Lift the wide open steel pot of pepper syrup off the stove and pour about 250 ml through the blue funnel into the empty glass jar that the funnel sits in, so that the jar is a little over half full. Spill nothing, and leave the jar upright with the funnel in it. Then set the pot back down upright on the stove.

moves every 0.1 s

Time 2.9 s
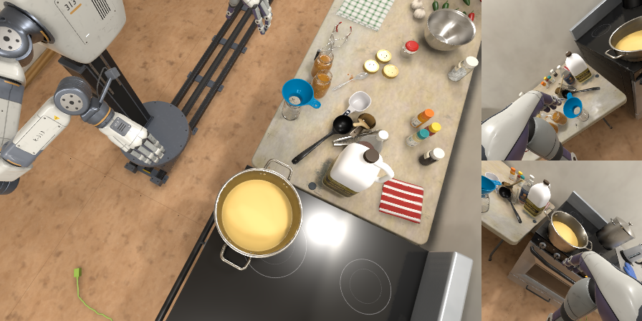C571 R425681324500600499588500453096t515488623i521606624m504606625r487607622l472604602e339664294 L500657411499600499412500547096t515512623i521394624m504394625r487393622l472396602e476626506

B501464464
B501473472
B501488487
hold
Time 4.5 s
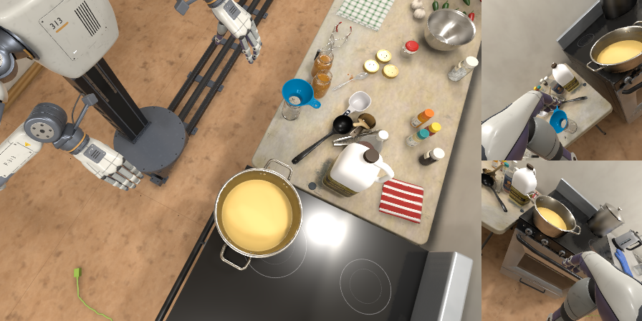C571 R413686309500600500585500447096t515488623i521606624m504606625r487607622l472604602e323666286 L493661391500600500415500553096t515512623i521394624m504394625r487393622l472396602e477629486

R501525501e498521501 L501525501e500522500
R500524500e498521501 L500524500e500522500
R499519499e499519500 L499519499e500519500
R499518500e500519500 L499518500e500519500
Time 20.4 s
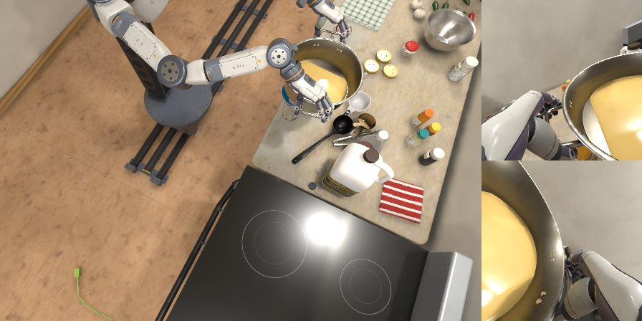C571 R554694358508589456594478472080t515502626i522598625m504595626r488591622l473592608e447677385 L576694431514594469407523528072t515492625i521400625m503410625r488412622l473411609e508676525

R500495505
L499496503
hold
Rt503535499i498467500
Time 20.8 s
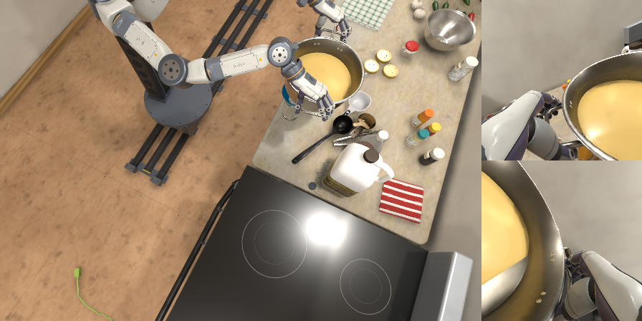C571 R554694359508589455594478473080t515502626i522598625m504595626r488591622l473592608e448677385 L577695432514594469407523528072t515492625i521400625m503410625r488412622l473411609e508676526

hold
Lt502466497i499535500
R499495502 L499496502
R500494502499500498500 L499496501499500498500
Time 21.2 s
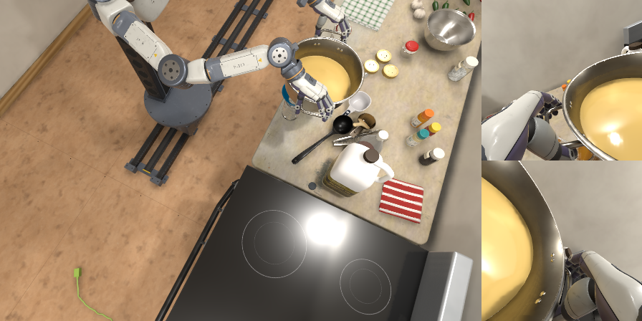C571 R555694359508589455594478473079t516502626i521598625m504594626r488591622l473592608e447677385 L577694432514594468407524528072t514493625i521400625m503410625r488412622l473411609e508676526

R501494501499500496500 L500495500499500496500
R502494500499501494500 L502494500499500495500
R503494500498501494500 L503494500499500494500
R505495500498500493500 L504494500498500493500
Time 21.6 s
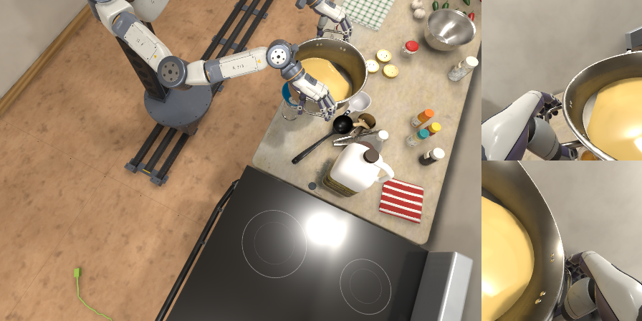C571 R557693358514588454592471473079t516502626i521598625m504594626r488591622l473592608e447678385 L579694432520592467409530527072t514493625i521400625m503410625r488412622l473411609e508677527

R506495500497500492500 L505495500498500492500
R506495500497501490500 L506495499498500491500
R507495499497501490500 L507496498497500490500
R508497498497500489500 L507496498497500489500
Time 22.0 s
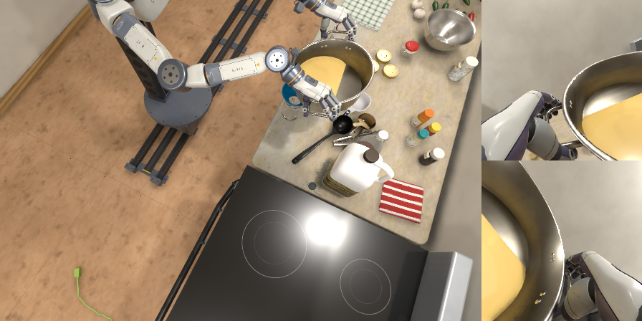C571 R561692357527582450587456475079t516501626i521598625m504594626r488591622l473592608e446682384 L583693430534586463414545525072t514493625i521400625m503410625r488412622l473411609e508680527

R508497499497500489500 L507497498497500490500
R508498499497501489500 L507498498497500490500
R508498499497501489500t501536499 L508499499497500490500
R508499499497500490500 L508500499497500490500
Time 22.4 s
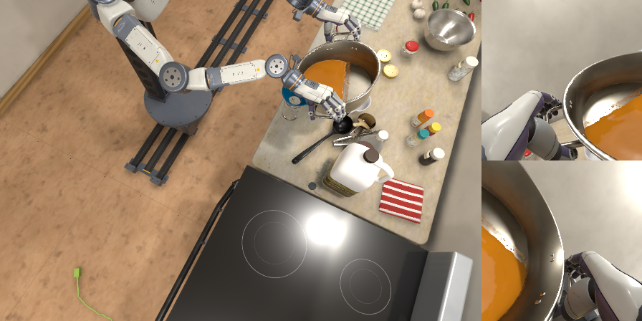C571 R566693356538575447579444477079t516501626i521597625m504594626r488591622l473592608e446686386 L588694429545579459421557523072t514493625i521400625m503410625r488412622l473411609e507684527

R507500499497500490500 L507500499497499490500
R507500499498501491500 L506500499498499491500
R506500499498501492500 L506500499498500492500
R505499500498500493500 L505499499498500493500
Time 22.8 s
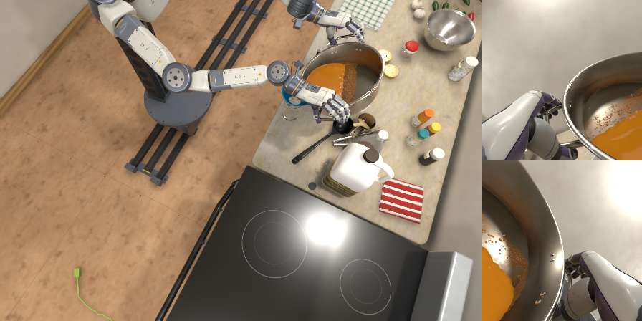C571 R571695354548567444571432480079t516501626i521597625m504594626r488591622l473592608e447689388 L593695427557570456430569520072t514493625i521401625m504411625r488412622l473411609e505687525

R503499501498500494500 L503500500498500495500
R502499501499501495500 L501499500499500496500
R501498501499501496500 L501498500499500496500
R500497501499500497500 L500497500499500497500
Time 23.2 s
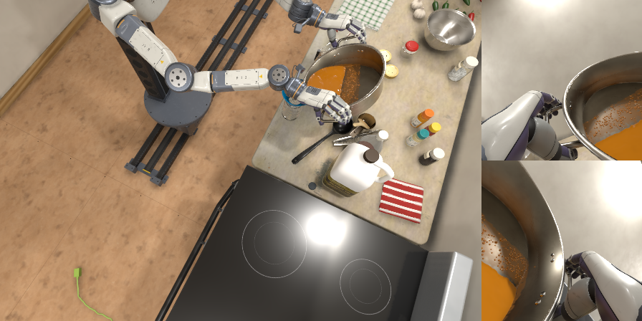C571 R573696354552563443567428481079t515501626i521597626m504594626r488591622l473592608e448691390 L595696427560566455434573519072t514493625i521401625m504411625r488412622l473411609e504690523

R499497502500500498500 L499498501
hold
R498495502
hold
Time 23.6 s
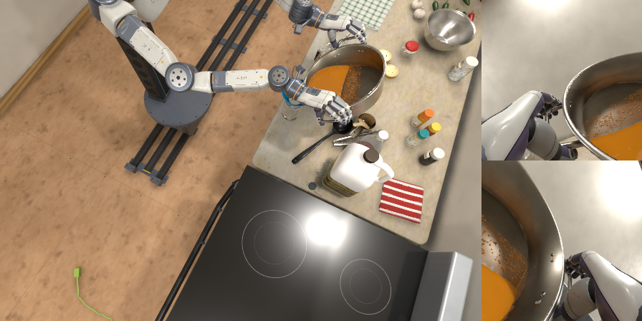C571 R573696354553562443566427481079t515501626i521597626m504593626r488591622l473592608e448692391 L595697427561565455435574519072t514493625i521401625m504411625r488412622l473411609e504690523

Rt500537500m501484499
hold
hold
hold
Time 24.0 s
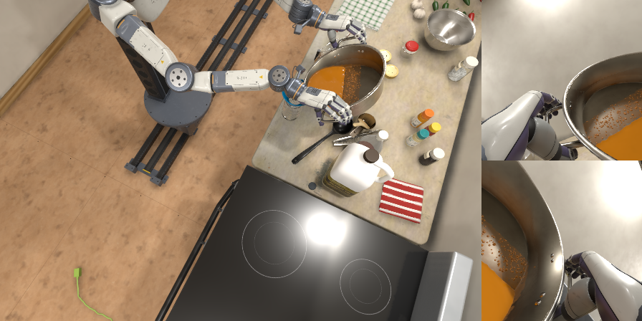C571 R573696354553562443566427481081t515498625i521596626m504593626r488591622l473592608e448692391 L595697427561565455435574519072t514493625i521401625m504411625r488412622l473411609e504690523

hold
hold
hold
hold
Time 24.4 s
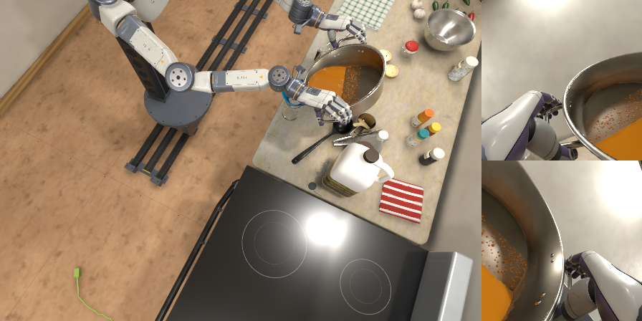C571 R573696354553563443566427481081t514498625i521596626m504593626r488591622l473592608e448692391 L595697427561565455435574519072t514493625i521401625m504411625r488412622l473411609e504690523

hold
Rt502539500m500485498
hold
hold
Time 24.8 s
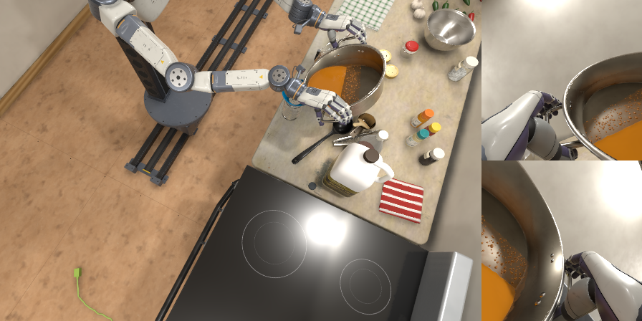C571 R573696354553563443566427481081t514499625i521596626m504593626r488591622l473592608e448692391 L595697427561565455435574519072t514493625i521401625m504411625r488412622l473411609e504690523

hold
hold
hold
hold
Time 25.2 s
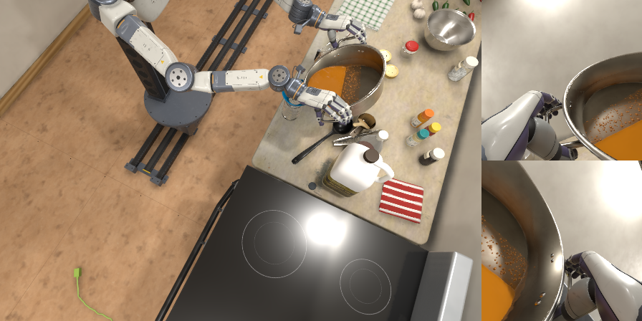C571 R573696354553563443566427481081t514499625i521596626m504593626r488591622l473592608e448692391 L595697427561565455435574519072t514493625i521401625m504411625r488412622l473411609e504690523

Rt503539500
Li499536500m501516498
hold
hold
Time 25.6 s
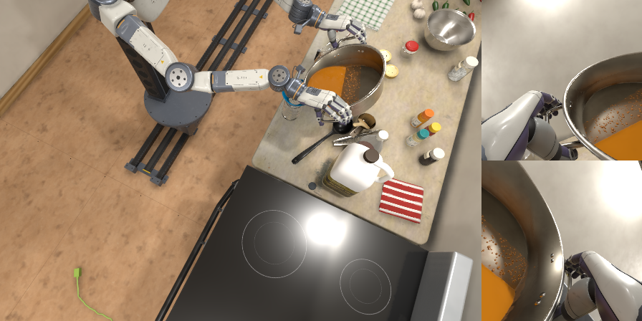C571 R573696354553563443566427481081t515499625i521596626m504593626r488591622l473592608e448692391 L595697427561565455435574519072t514494625i521401625m504411625r488412622l473411609e504690523

hold
hold
R497495502500501499500
hold
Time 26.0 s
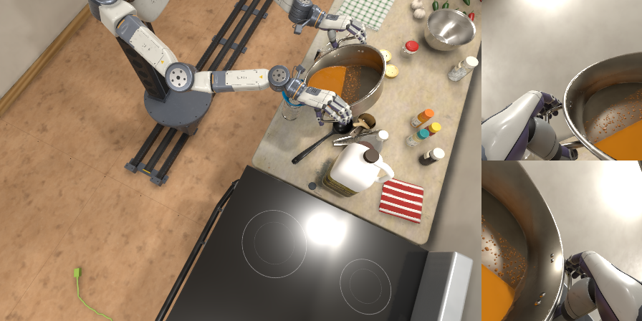C571 R573696354553562443566427481081t515499625i521596626m504593626r488591622l473592608e448692391 L595697427561565455435574519072t514494625i521401625m504411625r488412622l473411609e504690523

R498496502
R497495502500500498500 L496495501500499498500
R496494502499500496500 L495494502499499497500
R495494502499501495500 L495494502499500496500e501502503
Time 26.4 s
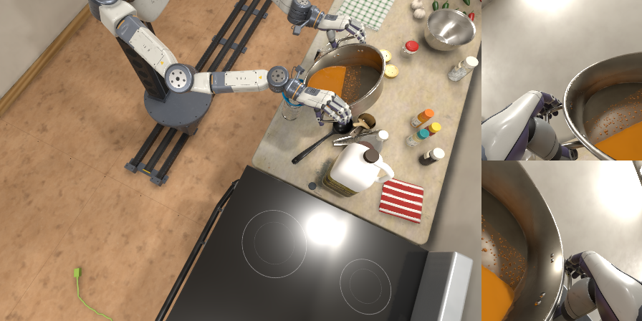C571 R573696354555560442563425482081t515499625i521596626m504593626r488591622l473592608e447693391 L594696427563563454437576518072t514494625i521401625m504411625r488412622l473411609e503691523

R495494503499501495500 L495494502499500495500e501502503
R495494503499501495500 L495494502499500495500
R495494503499500495500 L495495502499500496500
R495494503499500495500 L495495502499500496500
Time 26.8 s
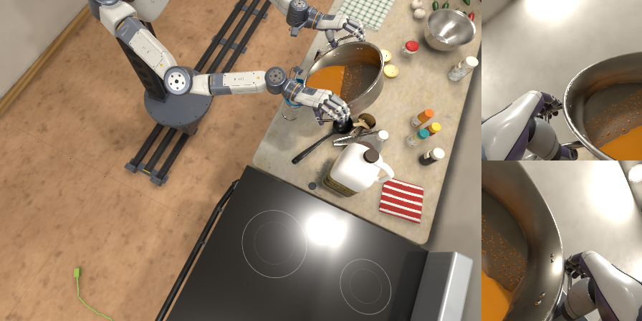C571 R572695354559555441558420484081t515499625i521596626m504593626r488591622l473592608e446696391 L594695427567558453443580517072t514494625i521402625m504411625r488412622l473411609e503693524

R495494502499501496500 L494495502499500496500
R495494502499501496500t504539500 L495495502499500497500
L496495502499500498500
R497496502500501498500 L497496501500500498500
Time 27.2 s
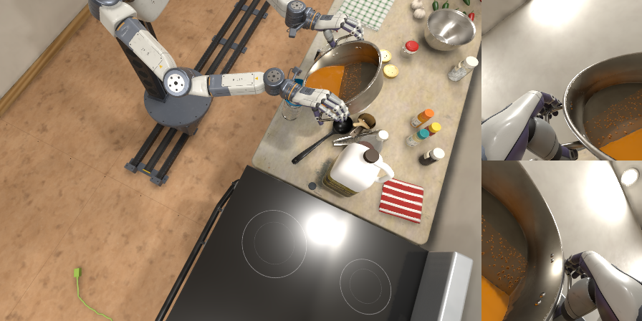C571 R571694354561552440555418484081t515499625i521596626m504593626r488591622l473592608e445698390 L593695427569554452446583515072t514494625i521402625m504411625r488412622l473411609e502695525

R497495502500501498500 L497496501
L497496501500500499500
R497495502500500498500
R497495502 L496496502500500499500
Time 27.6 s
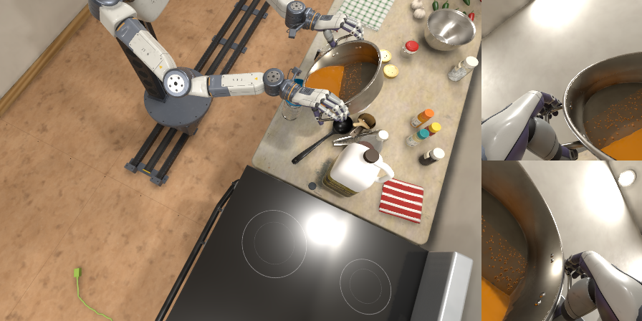C571 R571694354562551440554417485081t515499625i521596626m504593626r488591622l473592608e444698391 L593695427570553452447584515072t514494625i521402625m503412625r488412622l473411609e502696525

R496495502500501498500
L497496501500499499500
R497495502500501498500 L497496501
L497496501500500499500
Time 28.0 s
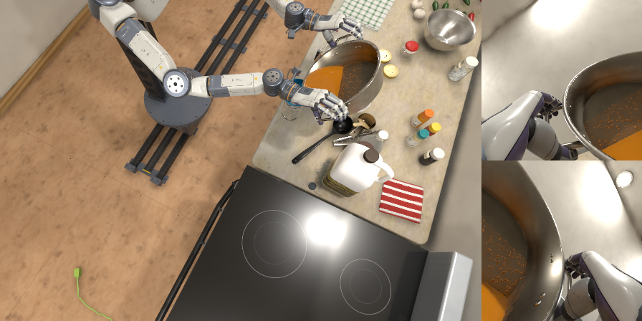C571 R570694354563550440552416485081t514499625i521596626m504593626r488591622l473592608e444699391 L592694428571552452448584515072t514494625i521402625m503412625r488412622l473411609e502697525

R497496502 L497496502499500498500
R497496502500501498500
R496496502 L496496501500500499500
R496496502500500498500t505539500m500486499
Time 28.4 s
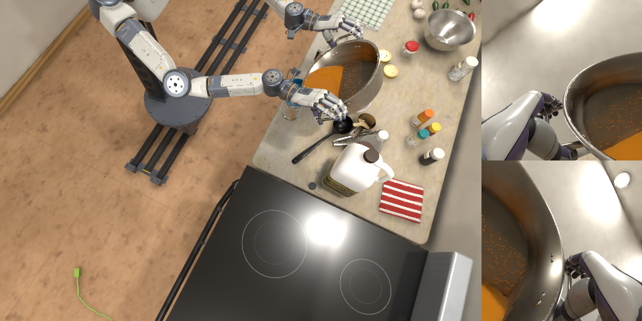C571 R570694355563549440551415485081t515499625i521596626m504593626r488591622l473592608e444699391 L592694428572550452450585514072t514494625i521402625m504412626r488412622l473411609e502697525

L496496501500500499500
R497495502500501498500
Re500498499 L497496502500500499500
R497495502500501498500
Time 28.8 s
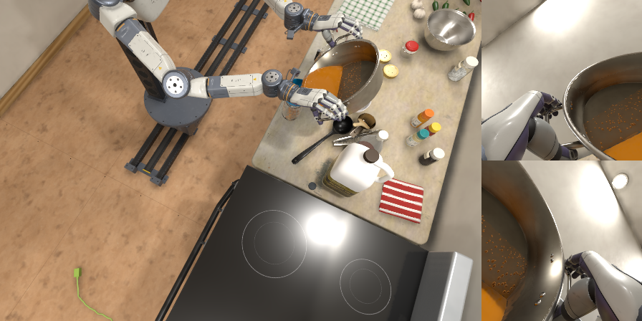C571 R570694355564547440550414486081t515499625i521596626m504593626r488591622l473592608e443700390 L592694428572549452451586514072t514494625i521402625m504412626r488412622l473411609e502698526

R497495502 L496496501499500499500
R497496502500501498500 L496496501499500498500
R497496502
R497496502
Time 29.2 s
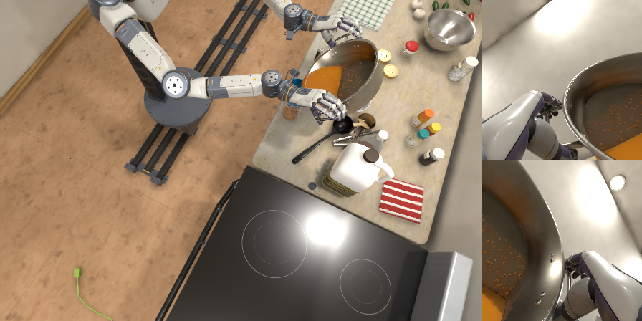C571 R570694355565546439549414486081t515499625i521596626m504593626r488591622l473592608e443700390 L592694428573547451453587514072t514494625i521402625m504412626r488412622l473411609e501699526

R497495502500500498500 L497496501500499499500
hold
R497495502500501498500 L496496501500500499500
R497495502 L496496502500500498500
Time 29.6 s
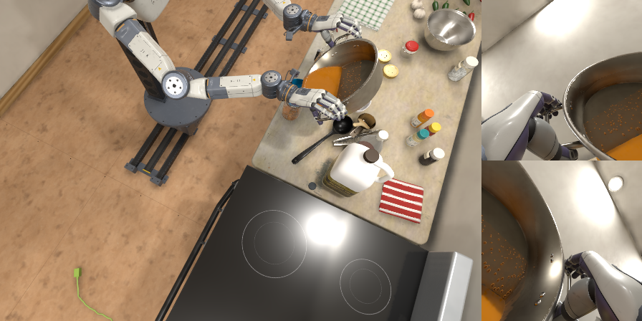C571 R569693354565545439547413487081t515499625i521596626m504593627r488591622l473592608e443700390 L591694428574546451454588513072t514494625i521402625m503412626r488412622l473411609e501699526

R497496503500501498500 L497496502
L497496502499500499500
R497496502
R497495502500501498500 L497497501500500499500
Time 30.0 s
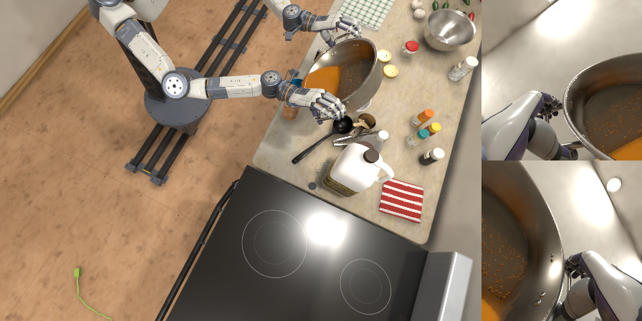C571 R569693355566544439546412487081t515499625i521596626m504593627r488591622l473592608e442701390 L591694428575545451455588513072t514494625i521402625m503412626r488412622l473411609e501700526

L497496501
R497496502500500498500 L496496501500500499500
R496496502 L496497501500500498500
R496496502501501498500
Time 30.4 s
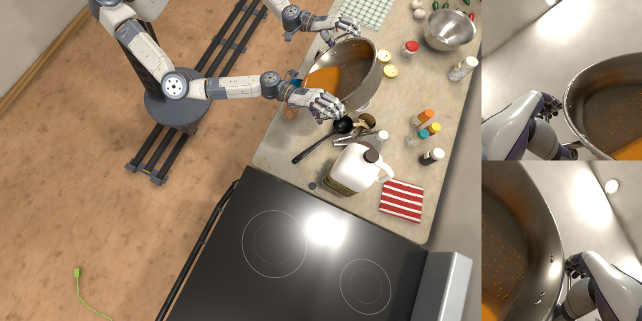C571 R569693355567542439545411488081t516499625i521596626m504593627r488591622l473592608e442701390 L591693428576543451457589513072t514494625i521402625m503412626r488412622l473411609e501700526

R497496502500501498500 L497496501
R497496502500501498500 L497496502499500499500
hold
R497496502500501498500 L497497501500499499500
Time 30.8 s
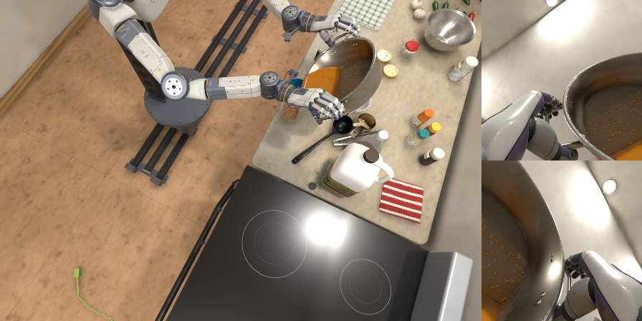C571 R568693355567541438544411488081t515499625i521596626m504593627r488591622l473592608e442702390 L590693428576542450458590512072t514494625i521402625m503412626r488412622l473411609e500701526

L497496501500499498500
R497496502500500498500 L496496501
L497496502500500499500
R497495502500501498500 L497496501500500499500
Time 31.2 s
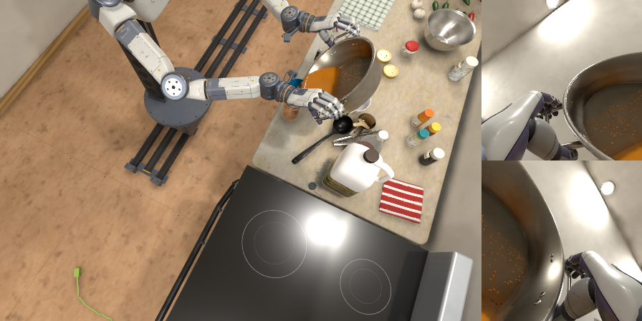C571 R568693355568540438542410489081t516499625i521596626m504593627r488591622l473592608e441702390 L590693428577541451459591512072t514494625i521402625m504412626r488412622l473411609e500701526

R497495502 L497497501
R497496502 L497497501499500499500
R497496502500500498500 L496496501499500498500
hold
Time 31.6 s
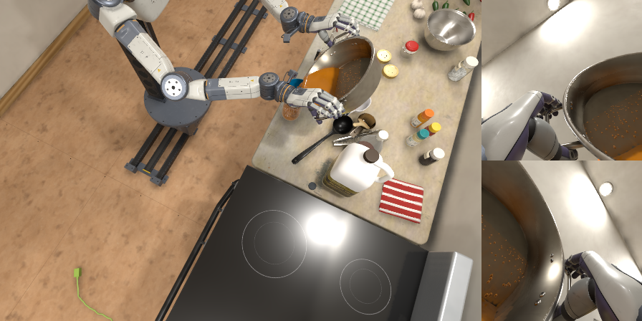C571 R568692355569538438541409489081t515499625i521596626m504593627r488591622l473592608e441703390 L590693428577539450461591511072t514494625i521402625m503412626r488412622l473411609e500702526

R497496502500501498500
R497496502 L497497501500500499500t503464497m502514499
R497496502501501498500 L497497502500500498500
R497496502
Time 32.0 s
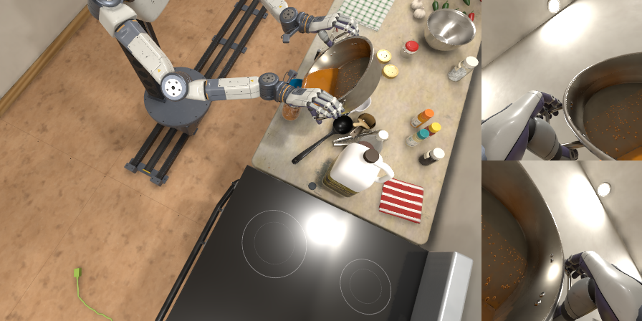C571 R567692355569537438539409489081t515499625i521596626m504593627r488591622l473592608e441703390 L589693429578538450462592511072t515494625i521402625m504411626r488412622l473411609e500702527

R497496502500500498500 L497497501
R497496502 L496496501500500499500
R497496502500501498500 L496496501499500498500
R497496502
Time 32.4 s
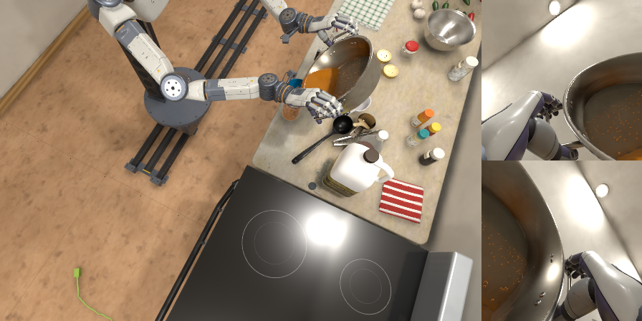C571 R567692355570536438538408490081t515499625i521596626m504593627r488591622l473592608e441704390 L589693429578536450463593510072t515494625i521402625m504411626r488412622l473411609e500702527

R497497502500501498500 L497497501500500499500
R497496502 L497497501
L497497501500500499500
hold
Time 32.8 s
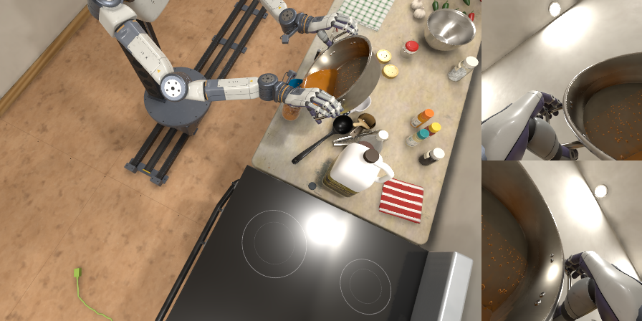C571 R567692355570535438538408490081t515499625i521596626m504593627r488591622l473592608e440704390 L589692429579536450464593510072t515494625i521402625m504411626r488412622l473411609e500702527

hold
hold
hold
hold
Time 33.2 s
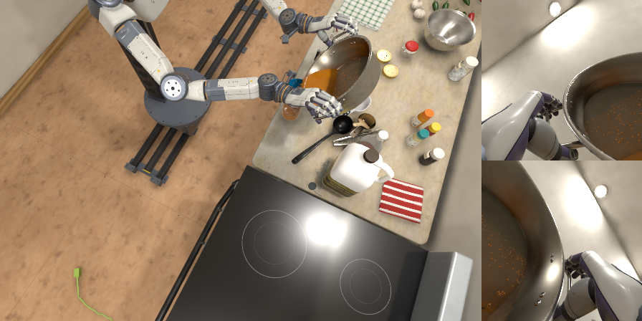C571 R567692355570535438537408490081t515499625i521596626m504593627r488591622l473592608e440704390 L589693429579536450464593510072t515494625i521402625m504411626r488412622l473411609e500703527

hold
hold
hold
hold
